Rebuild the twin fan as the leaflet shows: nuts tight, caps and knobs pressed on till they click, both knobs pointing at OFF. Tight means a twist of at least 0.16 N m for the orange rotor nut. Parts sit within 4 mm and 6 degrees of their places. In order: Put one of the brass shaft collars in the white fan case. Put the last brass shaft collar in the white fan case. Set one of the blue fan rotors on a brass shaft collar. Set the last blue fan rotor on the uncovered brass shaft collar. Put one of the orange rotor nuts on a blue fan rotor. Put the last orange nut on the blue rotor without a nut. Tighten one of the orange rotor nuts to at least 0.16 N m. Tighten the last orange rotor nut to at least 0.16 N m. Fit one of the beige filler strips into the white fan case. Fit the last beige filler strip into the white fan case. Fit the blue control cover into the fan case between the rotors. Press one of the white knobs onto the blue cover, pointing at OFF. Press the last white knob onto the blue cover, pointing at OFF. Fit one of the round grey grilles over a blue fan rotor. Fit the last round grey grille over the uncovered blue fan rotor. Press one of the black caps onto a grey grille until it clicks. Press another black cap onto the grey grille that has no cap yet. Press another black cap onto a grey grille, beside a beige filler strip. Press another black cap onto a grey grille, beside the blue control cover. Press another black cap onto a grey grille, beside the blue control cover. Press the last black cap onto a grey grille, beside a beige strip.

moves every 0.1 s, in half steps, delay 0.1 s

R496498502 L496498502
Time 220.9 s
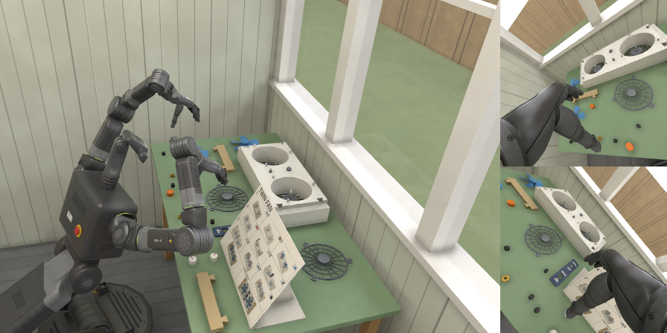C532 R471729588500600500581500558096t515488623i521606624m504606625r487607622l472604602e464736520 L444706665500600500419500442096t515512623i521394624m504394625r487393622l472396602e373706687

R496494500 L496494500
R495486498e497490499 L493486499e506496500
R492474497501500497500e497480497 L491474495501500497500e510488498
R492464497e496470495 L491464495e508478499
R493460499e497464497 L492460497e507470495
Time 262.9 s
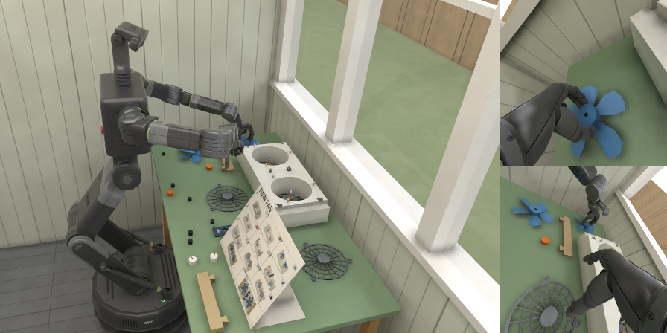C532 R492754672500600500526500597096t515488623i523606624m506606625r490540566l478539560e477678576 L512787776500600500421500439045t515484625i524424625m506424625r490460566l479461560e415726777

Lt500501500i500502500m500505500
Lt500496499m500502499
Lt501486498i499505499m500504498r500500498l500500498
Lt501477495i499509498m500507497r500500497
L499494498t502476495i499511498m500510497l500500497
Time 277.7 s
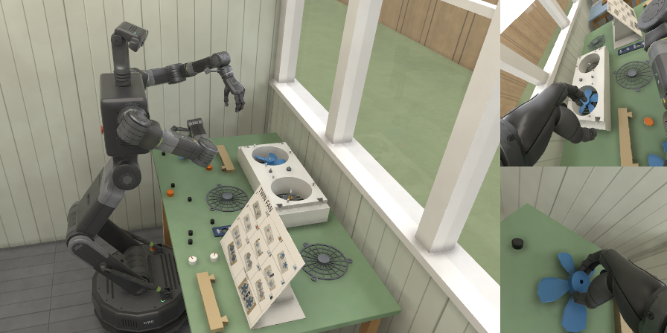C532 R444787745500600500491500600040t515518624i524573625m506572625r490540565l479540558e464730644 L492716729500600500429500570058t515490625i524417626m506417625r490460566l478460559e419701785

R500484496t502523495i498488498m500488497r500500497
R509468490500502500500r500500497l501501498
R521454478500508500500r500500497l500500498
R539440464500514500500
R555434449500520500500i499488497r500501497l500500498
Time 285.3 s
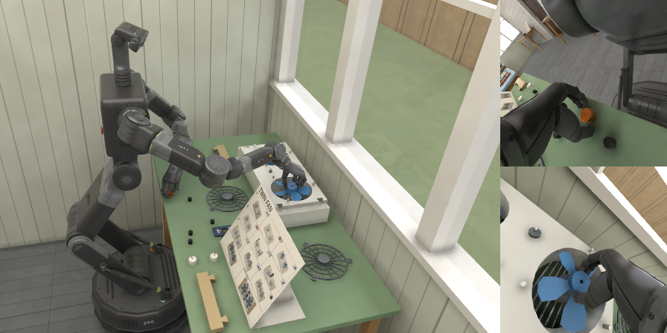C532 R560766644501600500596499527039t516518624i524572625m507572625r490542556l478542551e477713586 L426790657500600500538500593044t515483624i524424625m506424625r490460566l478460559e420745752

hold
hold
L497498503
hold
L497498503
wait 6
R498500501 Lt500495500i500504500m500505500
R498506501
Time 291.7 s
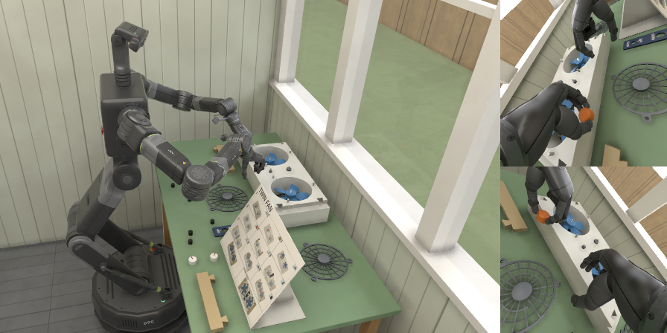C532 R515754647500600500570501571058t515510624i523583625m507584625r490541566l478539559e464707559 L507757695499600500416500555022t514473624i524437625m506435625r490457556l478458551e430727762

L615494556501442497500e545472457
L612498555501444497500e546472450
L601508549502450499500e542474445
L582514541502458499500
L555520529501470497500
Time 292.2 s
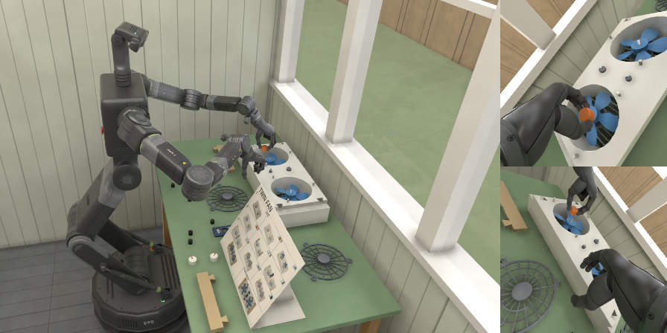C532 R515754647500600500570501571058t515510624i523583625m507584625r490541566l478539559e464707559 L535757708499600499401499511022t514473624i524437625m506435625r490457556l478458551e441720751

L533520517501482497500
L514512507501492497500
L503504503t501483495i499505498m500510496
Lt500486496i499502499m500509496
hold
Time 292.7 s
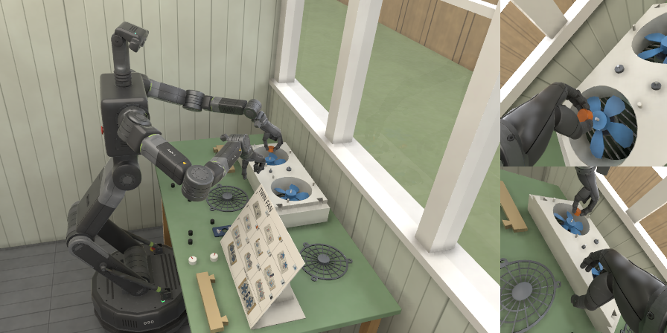C532 R514754647500600500570501571058t515510624i523583625m507584625r490541566l478539559e464707559 L541760712500600500400500499020t515473624i523439624m505435625r490457556l478458551e445718744

Li500502500
Lt499487497
hold
hold
hold
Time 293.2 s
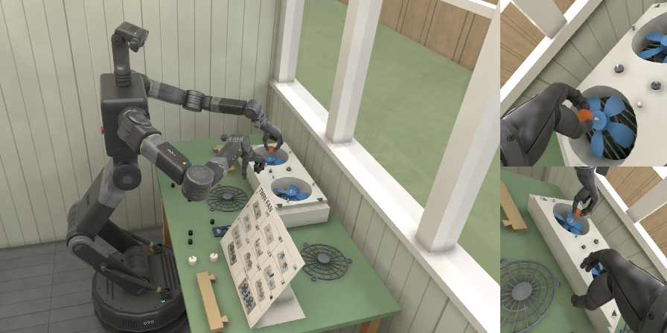C532 R515754647500600500570501571058t515510624i523583625m507584625r490541566l478539559e464707559 L541760712500600500400500499021t515473624i524439624m505434625r490457556l478458551e445718744

R491500510500498500500t500505500i500495500m500495500 L496508495
R483504522500494500500 L494518492
R469512541500490500500t500505500i500495500m500495500 L494528492
R459518556500484500500t500500499i500499500m500499500 L497528497
R446524577500478500500t500506499i500497499m500497499r500500499l501500499 L498524501
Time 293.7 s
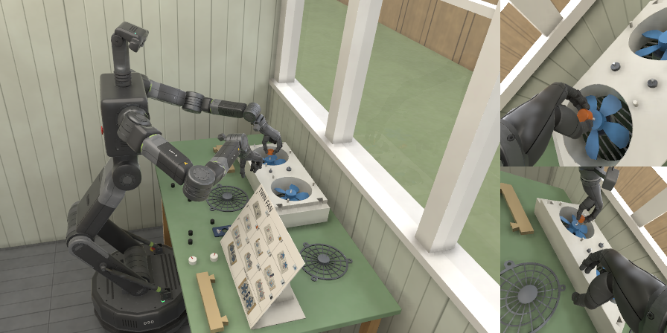C532 R511756652499600500567501574048t515515624i523578626m507578625r490541566l478539559e465709561 L541764710500600500400500499021t515473624i524439624m505434625r490457556l478458551e444720743

R435528592499474498500t500501500i500498500m500498500r500499500l501500500e526528552 L499520503
R428532602502474499500t500504500i500497500m500497500e528530562 L496516502
R428532602502472499500t501510499i500494500m500494499r500500498l500500498 L496516502
R427532600500472500500t500500501i500501500m500501500r500500501l500500501
R427534600500472500500r500500501l500500501
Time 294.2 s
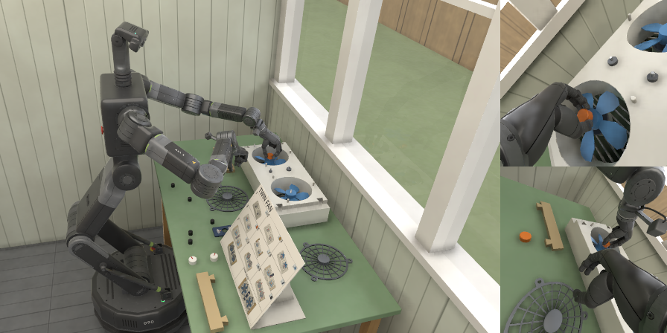C532 R497763672500600500551500586038t515521624i523574625m507574625r490540565l479539559e471716574 L541769710500600500400500499021t515473624i524439624m505434625r490457556l478458551e444722742

R425534601500472500500t499495501m500503501 L499498503
R428532602502472499500t500498500
R428534602500472500500
R430534597500474500500e504524592 Lt498486496m501510497
R435534588500476500500e501520584 Lt498484495i499503499m501511496
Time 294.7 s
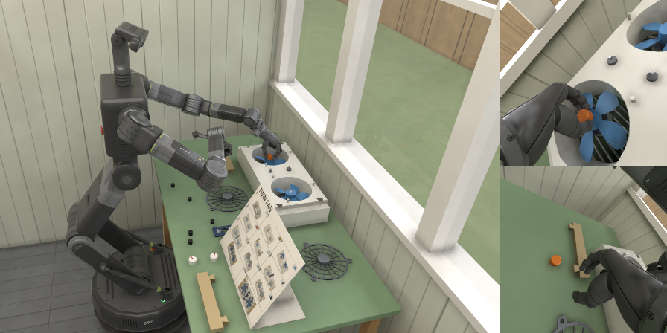C532 R477773700499600500526501596044t515518625i523576625m507576625r490540566l479539560e474725596 L541770710500600500400500499021t515473624i524439624m505435625r490457556l478458551e444722742

R448532572502480499500e494518570 Lt499481494i499504499m500512496
R463530552502486499500 Lt499479493i499505498m499513495
R475522534502490499500
R485514517
Li499504499
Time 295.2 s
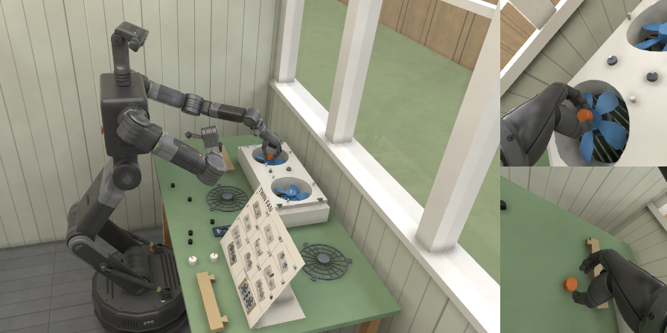C532 R467780714500600500513500599044t515518625i523576625m507576625r490540566l479539560e473729612 L541770710500600500400500499020t515472624i523439624m506435625r490457556l478458551e444722742

hold
hold
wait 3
R499500498
hold
hold
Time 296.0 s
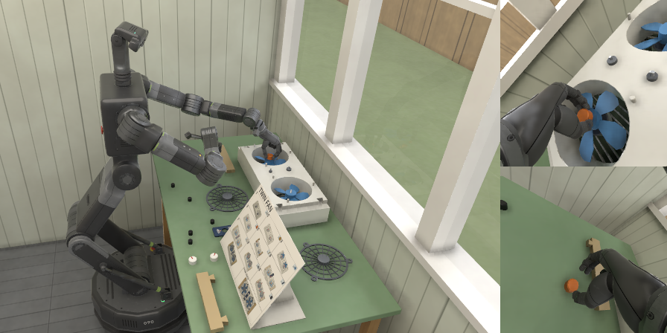C532 R467781714500600500513500599044t515518625i523576625m507576625r490540566l479539560e473730612 L541770710500600500400500499020t515472624i523439624m506434625r490457556l478458551e444722742

hold
Lt498485495i500503499m500510496
Lt499495499i500501500m500504499
Lt500501500i500499500m500499500
Lt500501500i500498500
Lt500501500i500498500m500498500
Lt499501500i500497500m500498500
Lt499505500i500493500m500494500r500501501l500501501
Lt499509500i500489501m500492500r500502504
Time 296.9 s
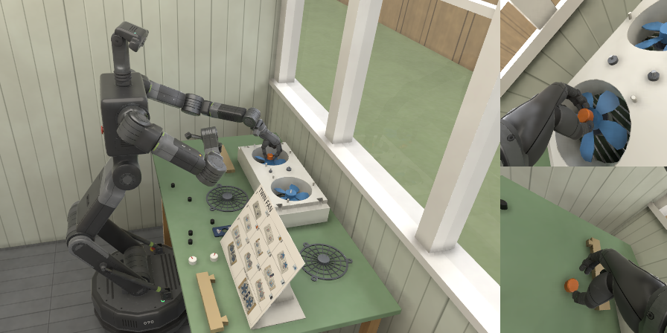C532 R467781714500600500512500599044t515518625i523576625m507576625r490540566l479539560e473730612 L541770710500600500400500499026t516475624i524436624m506432625r490457556l478458551e444722742

Lt500507500r500501503l501502505
Lt500503500i500494500r500501507l501501504
Li500497500r500501505l501501506
L497496497r500501505
Lr500500502l500501503
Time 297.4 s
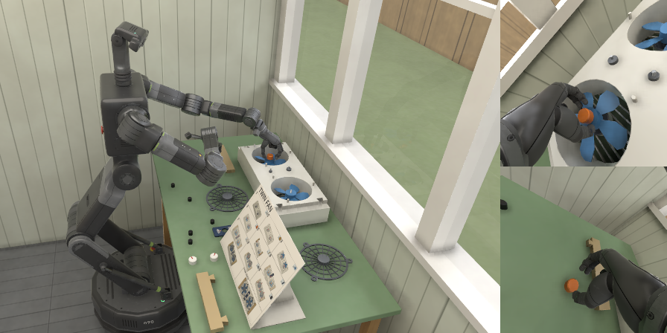C532 R467781714500600500512500599044t515518625i523576625m507576625r490540566l479539560e473730612 L541770710500600500400500499043t515483624i524425625m506424625r490459562l478460555e444722742

hold
L497498499r500500501
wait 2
R498508496 L499488498
R498520494499500498500 L497476499
R498530494 L492460506
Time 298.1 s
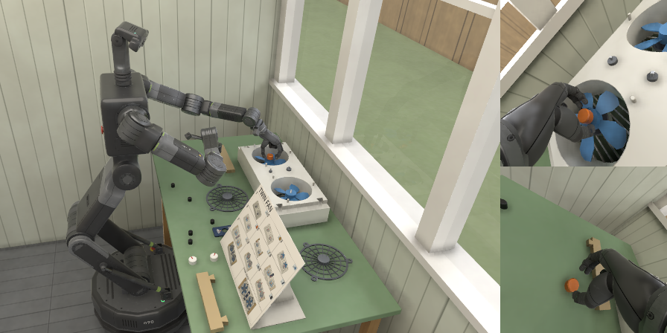C532 R467782714500600500512500599044t515518625i523576625m507576625r490540566l479539560e473730612 L541769710500600500400500499044t515483624i524424625m506424625r490460566l478461559e444722742

R497532497 L480454515
R497528499 L465448530
R496522502 L451452544
R498514501 L434466560
R497510499 L420480573e439510588
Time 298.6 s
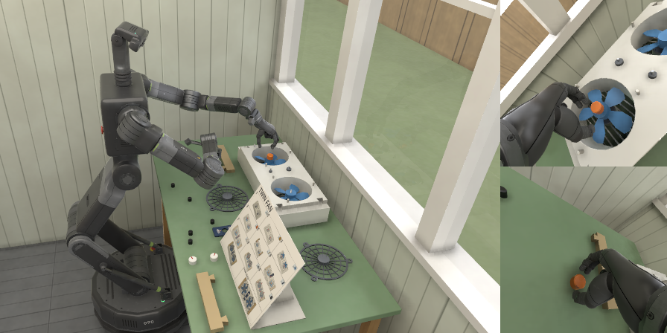C532 R467789714500600500513500599044t515517625i523576625m507576625r490540566l479539560e471733612 L534758717501600500400501499044t515483624i524424625m506424625r490460566l478461559e440721751

L410490581e426510594
R498500501 L408492582e420506590
L407494582
L408494582
L408496582
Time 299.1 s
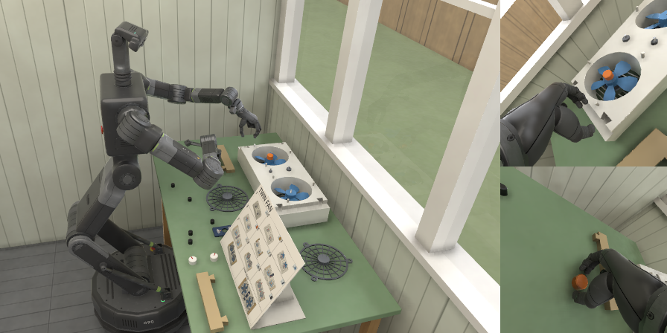C532 R467790714500600500513500599044t515517625i523576625m507576625r490540566l479539560e470734612 L512756737501600500400501499044t515483624i524424625m506424625r490460566l478461559e422723773

L410494581
L417494572
L429494562501500502500
L444494547
L460494534
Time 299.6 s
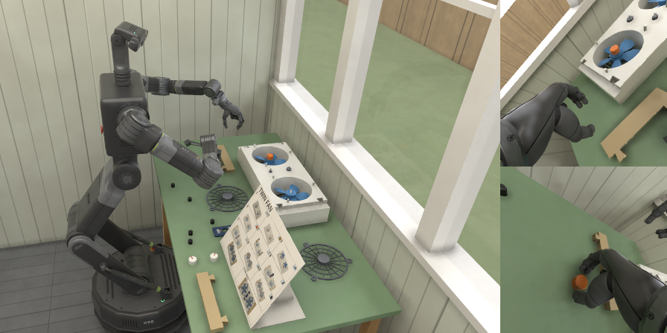C532 R467790714500600500513500599044t515517625i523576625m507576625r490540566l479539560e470734612 L493755754501600500400501499044t515483624i524424625m506424625r490460566l478461559e399720788

L476498516
L492498506
hold
hold
R498498496
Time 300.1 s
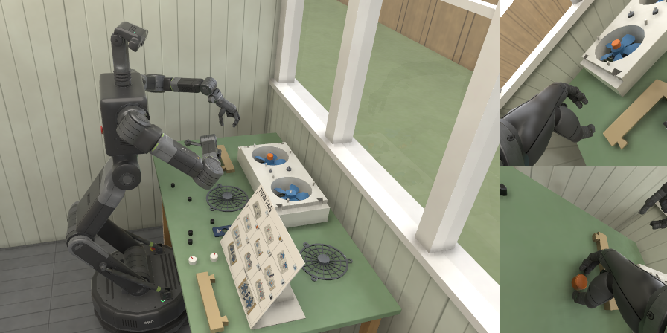C532 R467790714500600500513500599044t515517625i523576625m507576625r490540566l479539560e470734612 L488754759500600500400500499044t515483624i524424625m506424625r490460566l478461559e393718791

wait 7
R498498496
hold
hold
R499498498
hold
hold
hold
hold
hold
Rt500506500i500495500m500495500
R498498501
Rt500506500i500495500m500494500
Rt500505500i500495500m500494500
